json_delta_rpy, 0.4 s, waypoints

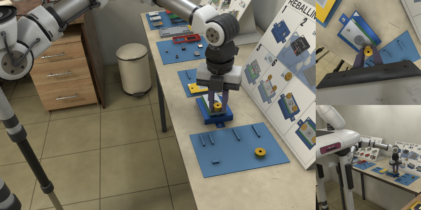R 753 -153 53, 0 -1 -100, 80 -59 0, 24. Base. Camera 459 -745 574, 16 77 -61, 96 -27 -9

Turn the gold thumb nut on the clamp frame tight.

{"arm": {"position": {"x": -0.2, "y": 0.7, "z": 0.2}, "rotation": {"roll": -0.2, "pitch": -0.5, "yaw": -53.5}, "grip": 0.13}, "base": {"forward": 0.6, "left": 0.0, "turn_left": 0.0}}
